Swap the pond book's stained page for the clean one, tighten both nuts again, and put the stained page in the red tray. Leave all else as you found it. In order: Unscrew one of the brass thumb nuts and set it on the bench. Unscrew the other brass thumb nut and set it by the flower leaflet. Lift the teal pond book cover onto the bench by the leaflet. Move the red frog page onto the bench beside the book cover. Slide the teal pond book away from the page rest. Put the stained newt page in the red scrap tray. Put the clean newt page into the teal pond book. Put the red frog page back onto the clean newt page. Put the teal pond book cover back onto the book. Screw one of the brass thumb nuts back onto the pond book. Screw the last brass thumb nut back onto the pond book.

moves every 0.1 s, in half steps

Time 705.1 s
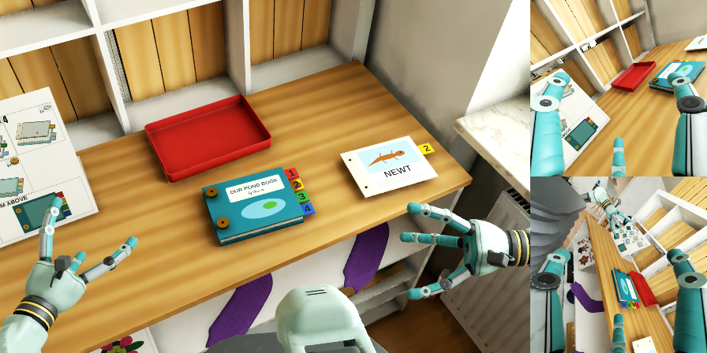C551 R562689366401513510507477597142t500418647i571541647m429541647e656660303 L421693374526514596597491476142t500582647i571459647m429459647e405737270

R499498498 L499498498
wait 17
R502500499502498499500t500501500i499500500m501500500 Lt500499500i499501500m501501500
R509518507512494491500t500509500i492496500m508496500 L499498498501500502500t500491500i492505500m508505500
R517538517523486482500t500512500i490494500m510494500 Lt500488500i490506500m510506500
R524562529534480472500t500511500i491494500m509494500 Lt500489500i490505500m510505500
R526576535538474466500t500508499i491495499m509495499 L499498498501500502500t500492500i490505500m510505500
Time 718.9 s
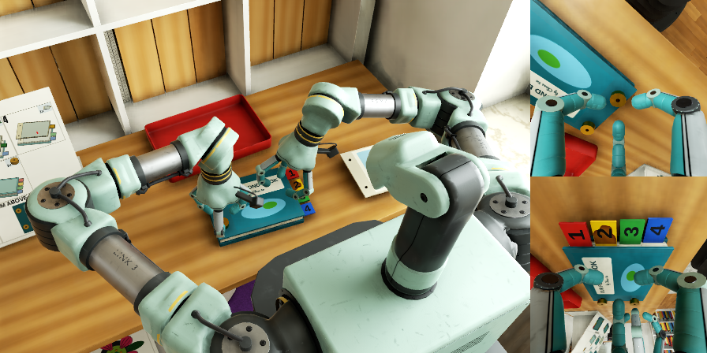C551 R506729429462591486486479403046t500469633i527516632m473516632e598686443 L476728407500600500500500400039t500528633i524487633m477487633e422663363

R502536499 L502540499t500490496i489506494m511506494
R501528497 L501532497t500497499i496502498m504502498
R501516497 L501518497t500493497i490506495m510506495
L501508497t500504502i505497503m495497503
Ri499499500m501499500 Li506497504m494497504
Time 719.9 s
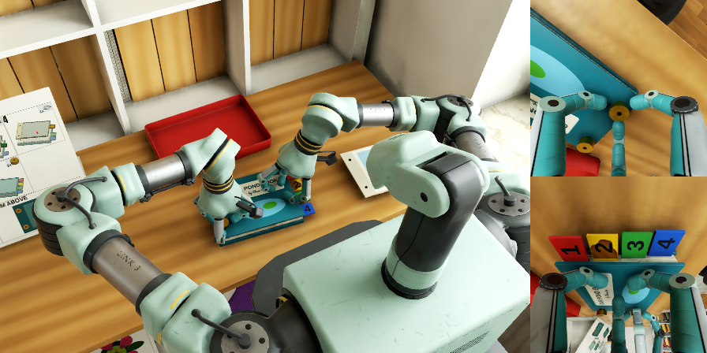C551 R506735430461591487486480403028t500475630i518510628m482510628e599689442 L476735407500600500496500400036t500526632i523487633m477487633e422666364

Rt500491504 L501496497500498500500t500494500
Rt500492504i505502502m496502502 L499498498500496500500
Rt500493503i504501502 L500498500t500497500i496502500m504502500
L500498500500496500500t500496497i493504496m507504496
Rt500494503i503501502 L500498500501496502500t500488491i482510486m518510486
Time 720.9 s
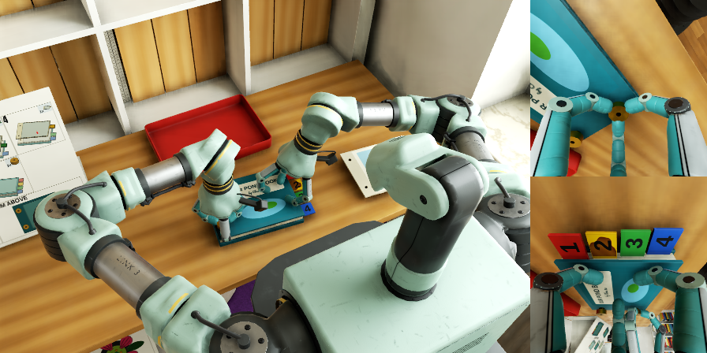C551 R506734430461591487485480403045t500469632i526515632m473515633e598689442 L476735407500600500525500403020t500518631i516492631m485491631e422670363

L502494499500436500500t500490493i485508489m514509489
Rt500495503i504501502 L502494499500434500500t500491495i486507491m513508491
L502494499500434500500t500492495i488506492m511507492
Ri505501502 L502496499500446500500t500493495
L502496499500468500500t500494496i489505493m510507493
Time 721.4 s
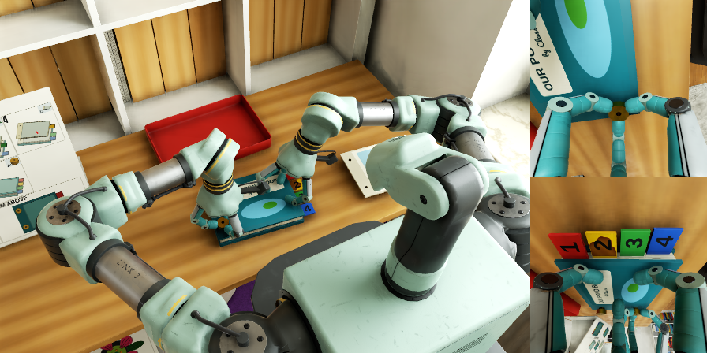C551 R506734430461591487485480403046t500468633i526515633m473515633e598689442 L476735407500600500567500426020t500518631i516491631m484491631e422673363

Li490505493m509506493
Rt500496503 Li491505494m509506494
hold
hold
L502496499500456500500
L502496499500410500500e503532497
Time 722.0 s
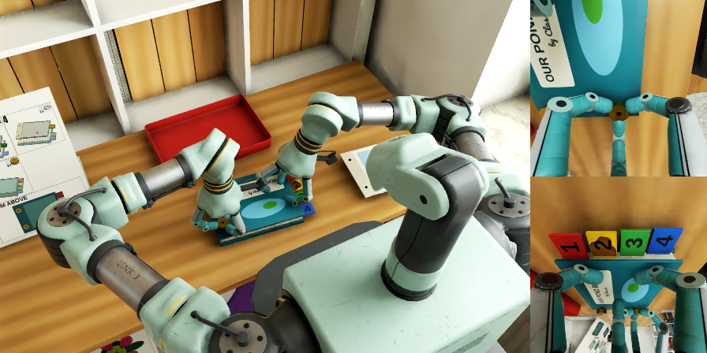C551 R506734430461591487485480403046t500469633i527516633m473515633e598689442 L476735407500600500579500438021t500519631i516491631m484491631e422674363

L502496499500374500500
L502496499501366502500
Ri504501501 L502496499501366502500e510548498
Rt500496502 L502496499501366502500
L502496499502366499500e510538498
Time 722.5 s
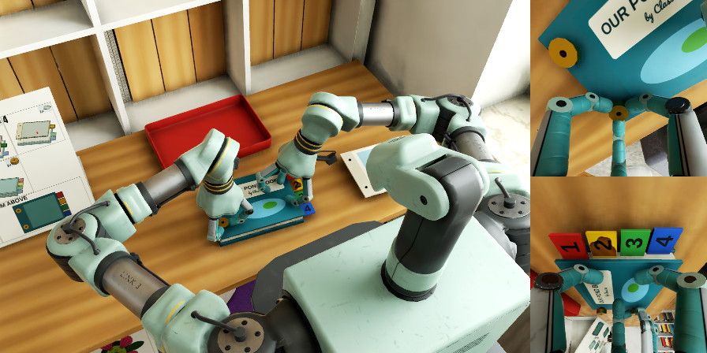C551 R506734430461591487485480403047t500469633i527516633m473515633e598689442 L476735407500600500595500533021t500519631i516491631m484491631e424684362

Rt500497502 L502496499500364500500e504514500
L502496499500364500500e503506501
L502496499500366500500e503502503
L502496499500366500500e503504501
Rt500497502 L500496500500366500500e501498502
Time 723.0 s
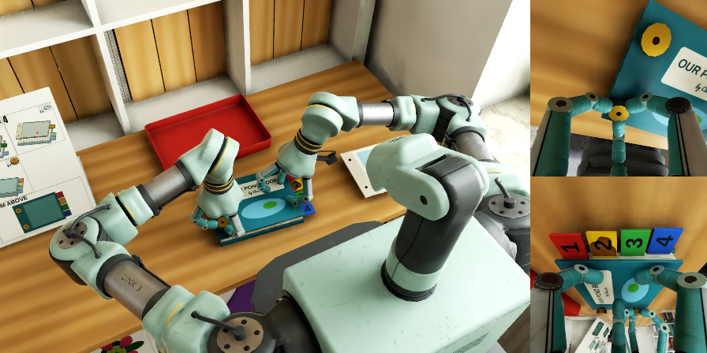C551 R506734430461591487485480403047t500469633i527516632m473515633e598689442 L476735407500600500522500597021t500519631i516492631m484491631e424686361

L500496500500366500500e501496502
Rt500498502 L500496500500366500500e501498502
L500496500500366500500e503502501
L500496500500364500500e503504501
Ri503500502 L500496500500364500500e501498502
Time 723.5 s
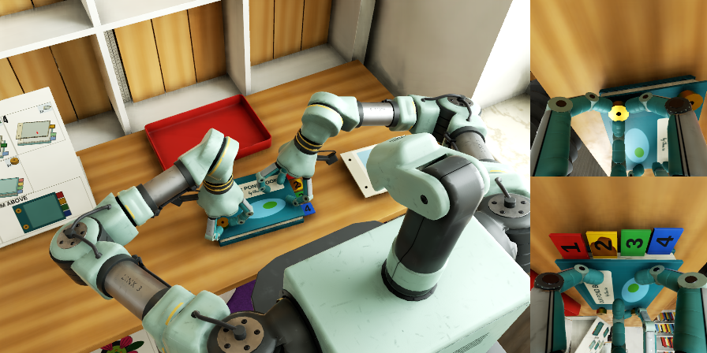C551 R506734430461591487485480403047t500469633i528516632m473515633e598689442 L476735407500600500429500571021t500519631i516491631m484491631e424686361

L500496500501364502500e501498502
L500496500501366502500e501500502
Ri502500502 L500496500500366500500t500494497i490505493m509507493e501498502
L500496500502366499500e500500500
Ri502499502 L499496498500366500500e501498502
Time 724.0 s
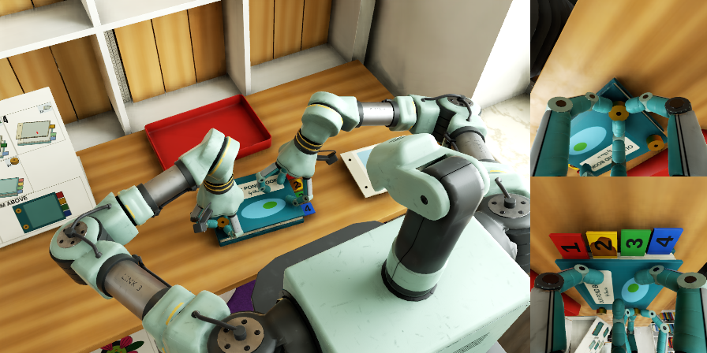C551 R506734430461591487486480403046t500469633i527516633m473515633e598689442 L476735407500600500401500487021t500519631i516492631m484491631e424686362

L499496498500366500500
Rt500498501i502499501 L499496498500366500500
L499496498502364499500
Rt500499501 L501496497502372499500
L501496497500410500500
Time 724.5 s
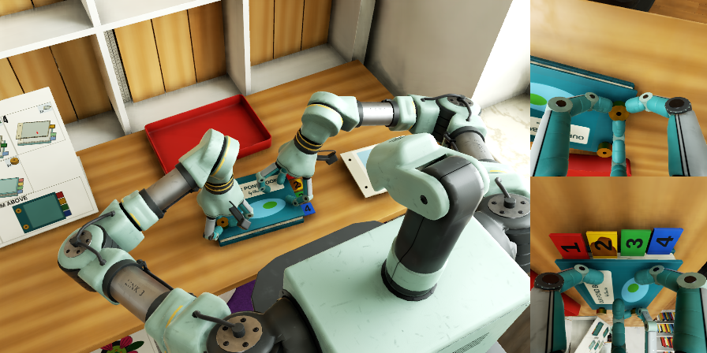C551 R506734430462591487486480403046t500469633i527516633m473515633e598689442 L476735407500600500458500409021t500519631i516492631m484491631e426692361

L501496497500454500500
hold
Ri501498501
hold
Lt500495497i492504495m507506495
L501496497500502500500t500498499i497502498m502502498
L501496497500512500500t500501500i501500500m499500500
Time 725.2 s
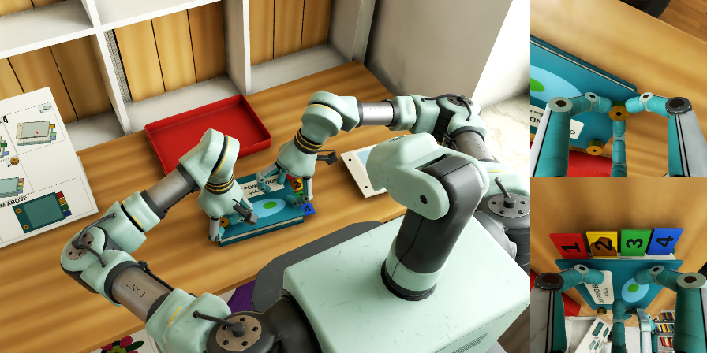C551 R506734430462591487486480403046t500469633i527516633m473515633e598689442 L476735407500600500477500403021t500519632i516491631m484491631e427693361

L499496498500550500500t500502500i502499500m498499500
L500496500500592500500t500503500i503499500m498499500
Ri501497501 L500498500500624500500t500504500i503498500m497498500
L500498500500634500500i503499500
L499498498500636500500i502498500m498498500
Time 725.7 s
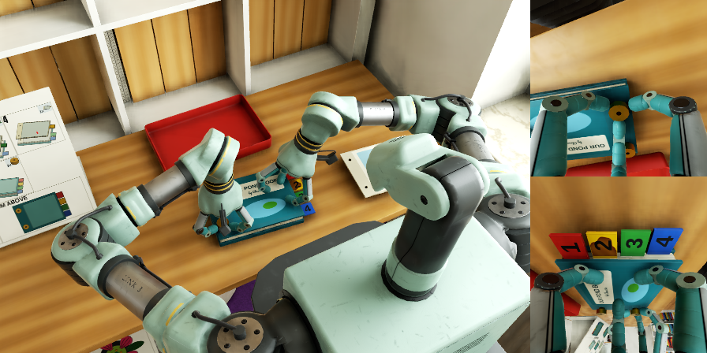C551 R506734430461591487486480403046t500469633i527515633m473515633e598689442 L476735407500600500417500445031t500524632i520489632m479489632e425687362

Rt500500502 L499498498500636500500t500502500
L501498497500636500500t500501501i501499501m499499501
Rt500500501i501498500 L502498499500636500500i501499501m499499501
L502496499500636500500
Rt500499501 L499498498500636500500
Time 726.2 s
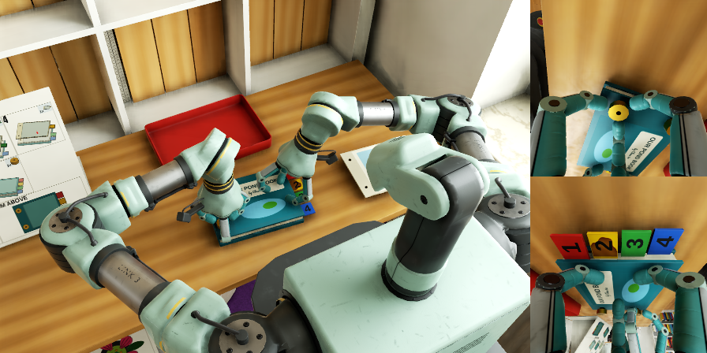C551 R506734430461591487485480403045t500470633i527515633m473515633e598689442 L476735407500600500406500533034t500525633i522488632m478488633e422677362

L499498498500636500500
Ri502499501 L499498498500636500500
L502496499500636500500
Ri502500501 L502496499500636500500
L501498497500638500500
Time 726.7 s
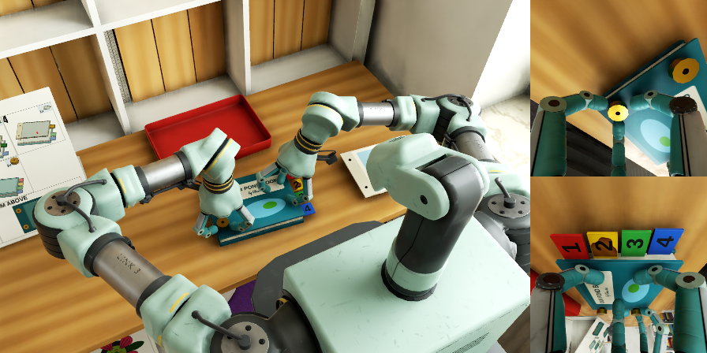C551 R506734430461591487485480403045t500470633i526515632m473515633e599689442 L476735407500600500490500599034t500525633i522488632m478488633e422668363

Rt500498502 L499498498500638500500
L499498498501638502500
L499496498501636502500
Ri502501501 L501498497500636500500
L502498499500636500500
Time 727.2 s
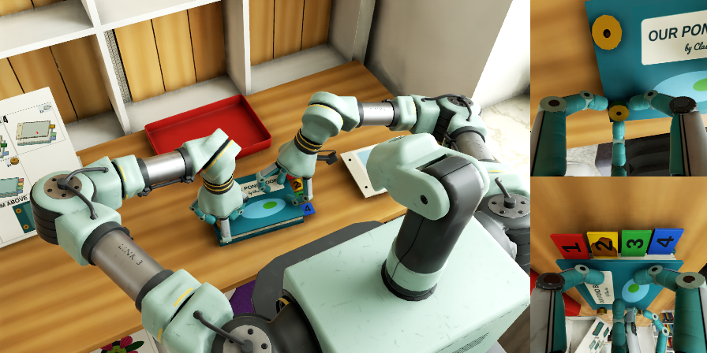C551 R506734430461591487485480403045t500470633i526515632m473515633e599689442 L476735407500600500580500559034t500525633i522488632m478488633e423660364

L502498499500636500500
L500496500500636500500
Rt500497501 L499496498498636501500
Ri503501501 L499498498498636501500
L501498497500638500500
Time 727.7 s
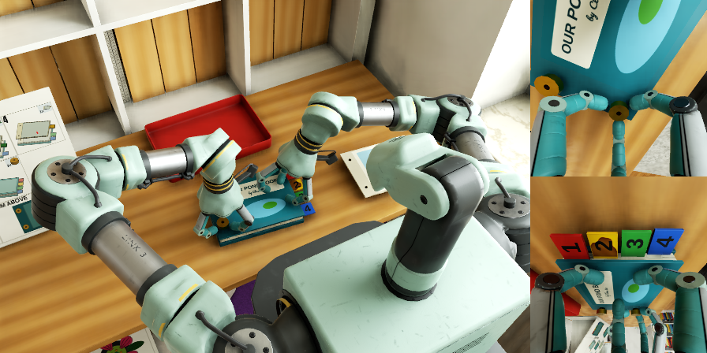C551 R506734430461591487486480403045t500470633i526515632m473515633e599689442 L476735407499600500593500462034t500525633i522488632m478488633e425652366

Rt500497502i503502502 L501498497500630500500
L501498497500592500500
L500498500500546500500
Ri503502502
hold
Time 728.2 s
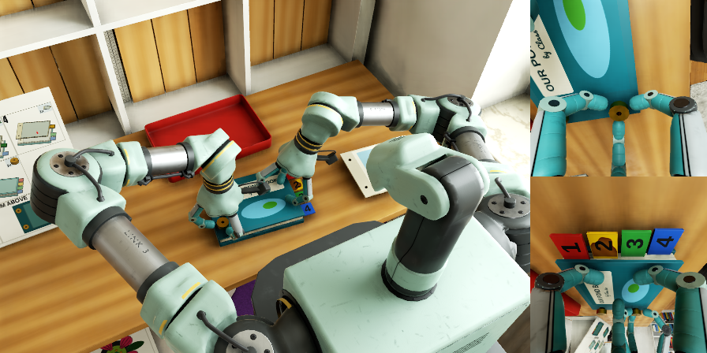C551 R506734430461591487486480403045t500470633i527515632m473515633e598689442 L476735407500600500562500422034t500525633i522488632m478488633e426649366

Ri503503502
Lt500495500i497502500m504502500
L501498497500498500500t500494500i496502500
Li496502500m505502500
L501498497500496500500t500501500i499500500m501501500
L499498498500488500500t500495496i491505494m509505494
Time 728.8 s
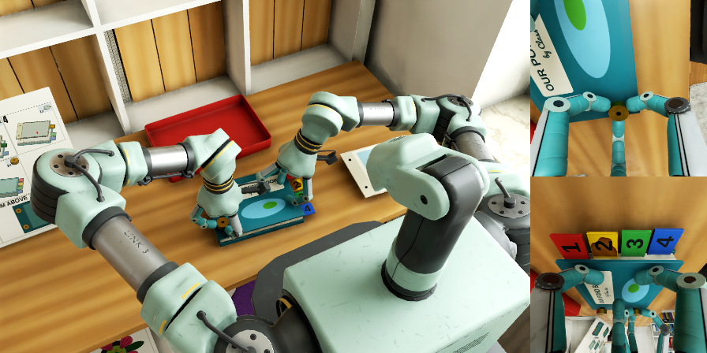C551 R506734430461591487486480403046t500470633i527516633m473515633e598689442 L476735407500600500563500422026t500520633i518489632m482489633e426649366

L499498498500452500500t500487491i483510487m518510486
L499498498500410500500t500490493i487508490m514508489
L502496499500378500500t500491494i487507491m513508490
Ri503501502 L502496499500368500500t500490494i485507490m513509490
L502496499500366500500t500489493i484507489m514510489
